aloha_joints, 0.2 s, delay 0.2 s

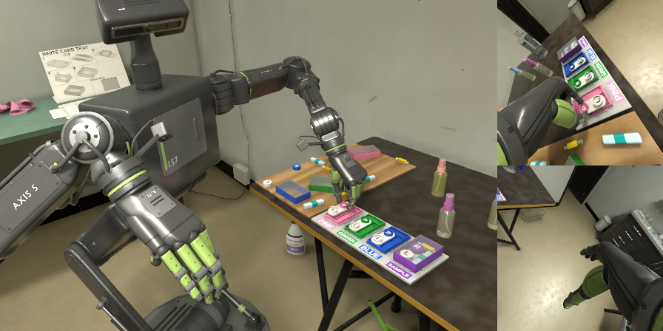R joints 47 75 -12 130 78 -98 43, 379 -327 249, 0 0 -100, 100 0 0, 96, tips 15 -12 123, 21 106 124, 4 106 125, -13 107 122, -28 104 102. L joints 91 75 -109 126 58 -47 42, 408 258 39, -7 0 -100, -93 36 6, 8, tips 15 -31 124, 15 -64 126, 7 -43 67, -10 -41 60, -21 -40 54. Torso joints 300. Base. Camera 709 -628 620, -51 74 -44, 84 53 -8
[1.594, 1.307, -1.907, 2.198, 1.010, -0.828, 0.740, 0.08, 0.015, -0.031, 0.124, 0.015, -0.064, 0.126, 0.007, -0.043, 0.067, -0.010, -0.041, 0.060, -0.021, -0.040, 0.054, 0.819, 1.309, -0.212, 2.277, 1.354, -1.714, 0.742, 1.00, 0.015, -0.012, 0.123, 0.021, 0.106, 0.124, 0.004, 0.106, 0.125, -0.013, 0.107, 0.122, -0.028, 0.104, 0.102, 0.300, 0.000, 0.000, 0.000]

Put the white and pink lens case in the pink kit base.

[1.620, 1.215, -1.898, 2.087, 1.228, -0.920, 0.641, 0.00, 0.015, -0.035, 0.123, 0.015, -0.059, 0.124, 0.007, -0.043, 0.067, -0.010, -0.041, 0.060, -0.021, -0.040, 0.054, 0.819, 1.309, -0.212, 2.278, 1.354, -1.714, 0.743, 1.00, 0.015, -0.012, 0.123, 0.021, 0.106, 0.124, 0.004, 0.106, 0.125, -0.013, 0.107, 0.122, -0.028, 0.104, 0.102, 0.300, 0.000, 0.000, 0.000]
